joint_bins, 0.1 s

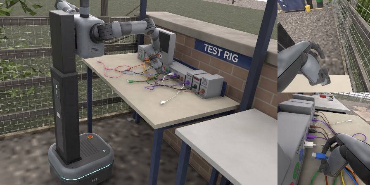R joints 95 34 -122 68 -94 83 1, 606 -230 877, 42 -21 -88, -47 -88 -2, 3, tips 16 31 108, 25 57 110, 6 45 63, -14 43 56. L joints 97 110 -119 119 -87 101 44, 280 440 988, 5 47 -88, 97 19 16, 18, tips 17 -22 108, 26 -70 109, 6 -44 75, -13 -40 67. Torso joints 678. Base. Camera -771 -1588 1568, 59 70 -41, 78 -62 7

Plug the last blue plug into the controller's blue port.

128 128 128 128 128 128 128 0 128 126 128 128 130 129 128 128 128 128 128 128 128 128 128 128 128 128 128 48 128 128 128 128 128 128 128 128 128 128 128 128 128 128 128 128
